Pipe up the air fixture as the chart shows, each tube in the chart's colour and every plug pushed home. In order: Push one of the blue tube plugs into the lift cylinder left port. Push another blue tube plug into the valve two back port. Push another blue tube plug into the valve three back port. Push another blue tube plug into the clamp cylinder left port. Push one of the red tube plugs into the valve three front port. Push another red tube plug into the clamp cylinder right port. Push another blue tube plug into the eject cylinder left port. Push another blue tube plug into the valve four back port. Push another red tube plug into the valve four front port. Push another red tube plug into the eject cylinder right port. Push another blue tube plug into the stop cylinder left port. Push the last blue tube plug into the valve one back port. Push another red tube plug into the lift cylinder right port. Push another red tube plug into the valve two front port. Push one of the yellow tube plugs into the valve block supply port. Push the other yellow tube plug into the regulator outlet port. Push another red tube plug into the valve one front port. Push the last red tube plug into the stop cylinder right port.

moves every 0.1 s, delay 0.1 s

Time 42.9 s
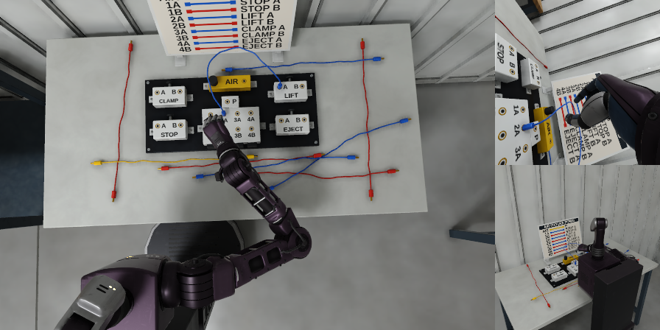C584 R472762308501582558435457562014t513520604i513558605m505536562r492534555l482533550e529758221

R491518459472510526500
R492530464472510526500
R493537467472509527500
R494541470472509527500
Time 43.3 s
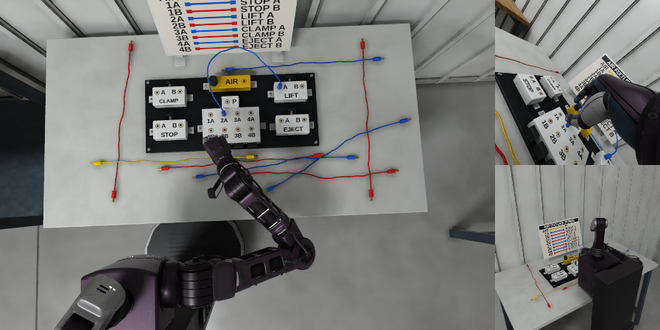C584 R468770291476593528458464584014t513520604i513558605m505536562r492534555l482533550e530760211

R495544473472509526500
R496547477473510525500
R496550480474509524500e487518474
R495551485479507519500
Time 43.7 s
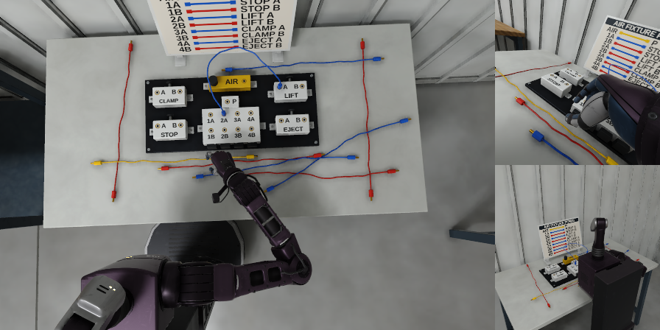C584 R466786281446584500479486597014t513520604i513558605m505536562r492534555l482533550e526766199

R493551489486505513500
R492543494493503507500
R493531497
R496516499
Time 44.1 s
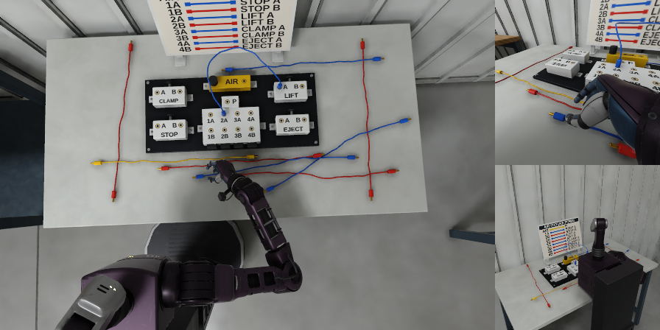C584 R463804276432573490486500599014t513520604i513558605m505536562r492534555l482533550e520772195

R498507500
R499501500
hold
hold
